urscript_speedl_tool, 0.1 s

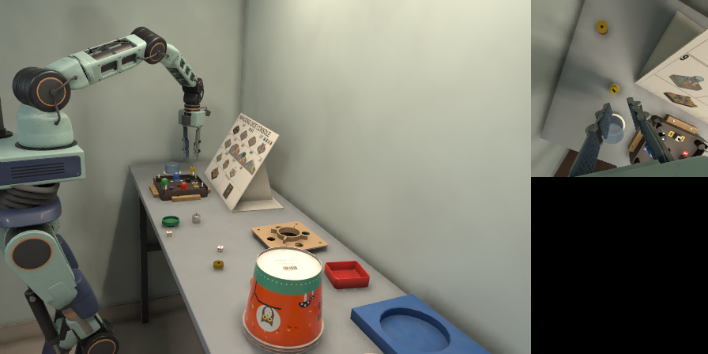R -279 456 1659, 0 100 -1, 90 0 -43, 36. Base. Camera 543, 2 31 95, 100 -7 0

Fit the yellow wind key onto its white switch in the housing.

speedl(in_tool([0.056, -0.012, 0.098, 0.00, -0.01, -0.08]), a=5)
rq_move(188)
set_base([0.000, 0.000, 0.00])
